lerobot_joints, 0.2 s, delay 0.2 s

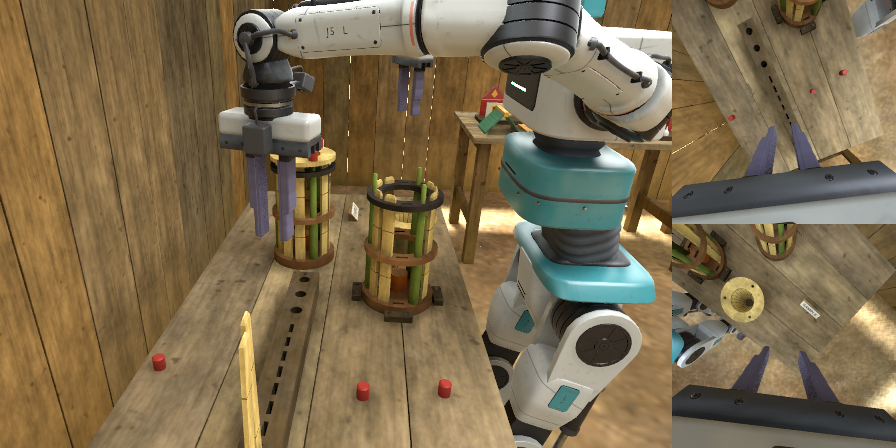R joints 117 90 -95 118 101 -110 -1, 321 -430 349, 0 0 -100, 51 -86 0, 54. L joints 118 41 -124 71 115 -84 -83, 553 335 315, 0 -1 -100, -96 27 0, 28. Torso joints 390. Base. Camera 418 957 608, 7 -91 -41, -100 -8 2
{"right_j1.pos": 117.5, "right_j2.pos": 90.3, "right_j3.pos": -94.8, "right_j4.pos": 118.2, "right_j5.pos": 100.8, "right_j6.pos": -109.9, "right_j7.pos": -1.1, "right_grip.pos": 42, "left_j1.pos": 117.7, "left_j2.pos": 41.5, "left_j3.pos": -123.6, "left_j4.pos": 71.2, "left_j5.pos": 114.6, "left_j6.pos": -83.9, "left_j7.pos": -83.1, "left_grip.pos": 22, "t1.pos": 390.3, "forward.pos": 0.0, "left.pos": 0.0, "turn_left.pos": 0.0}

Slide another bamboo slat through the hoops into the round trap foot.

{"right_j1.pos": 117.5, "right_j2.pos": 90.2, "right_j3.pos": -94.8, "right_j4.pos": 118.1, "right_j5.pos": 100.8, "right_j6.pos": -110.0, "right_j7.pos": -1.1, "right_grip.pos": 42, "left_j1.pos": 114.9, "left_j2.pos": 47.7, "left_j3.pos": -121.3, "left_j4.pos": 60.2, "left_j5.pos": 110.3, "left_j6.pos": -87.7, "left_j7.pos": -87.4, "left_grip.pos": 22, "t1.pos": 389.9, "forward.pos": 0.1, "left.pos": 0.0, "turn_left.pos": 0.0}
